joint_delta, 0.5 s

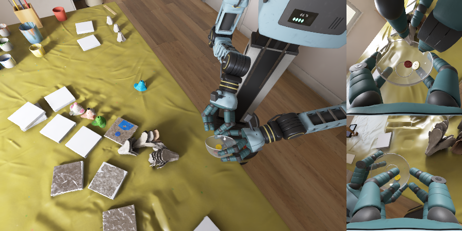R joints -22 6 -10 137 -10 -71 133, 432 -208 887, 70 -4 -71, -38 -86 -33, 19, tips 19 -17 131, 19 18 131, -19 17 131, -19 -17 131. L joints 36 12 -70 83 -140 22 -134, 481 -170 855, 40 -81 -43, -81 -9 -59, 93, tips 18 55 132, 19 -54 132, -19 -34 132, -19 34 132. Torso joints 718. Camera 754 -287 1426, -52 -11 -84, -26 96 3

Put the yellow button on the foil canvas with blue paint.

R595597496465662427335490t500504500i500494500m500495500r500505500 L583517414475633450422485t500490501i501515502m501514497r501485497
